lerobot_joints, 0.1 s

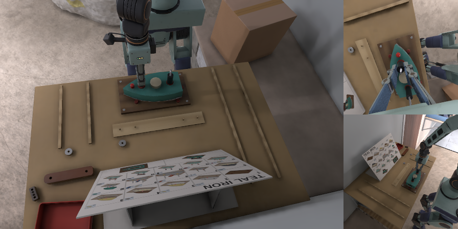R joints 8 13 -16 137 8 30 60, 323 -122 113, 0 0 -100, -100 0 0, 21. Torso joints 382. Base. Camera 795 -154 747, -43 16 -89, 20 98 7
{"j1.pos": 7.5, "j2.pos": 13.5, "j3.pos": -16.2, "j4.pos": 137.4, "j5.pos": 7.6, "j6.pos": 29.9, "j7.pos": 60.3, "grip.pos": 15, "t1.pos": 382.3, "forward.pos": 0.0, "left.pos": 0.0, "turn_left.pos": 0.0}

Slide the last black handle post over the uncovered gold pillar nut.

{"j1.pos": 7.9, "j2.pos": 14.4, "j3.pos": -15.8, "j4.pos": 137.9, "j5.pos": 8.5, "j6.pos": 28.3, "j7.pos": 59.5, "grip.pos": 8, "t1.pos": 382.4, "forward.pos": 0.0, "left.pos": 0.0, "turn_left.pos": 0.0}
